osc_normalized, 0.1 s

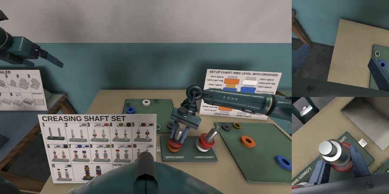R 321 -137 941, -50 30 -81, 51 86 0, 35. L 502 409 1197, 62 0 -79, 0 -100 0, 110. Base. Head 0 41. Camera 113 0 1362, 75 0 -66, 0 -100 0

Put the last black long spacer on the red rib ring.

[0.000, 0.000, 0.000, 0.000, 0.000, 0.000, 0.12, 0.000, 0.000, 0.000, 0.000, 0.000, 0.000, -1.00, 0.000, 0.000, 0.000, 0.000, 0.000]
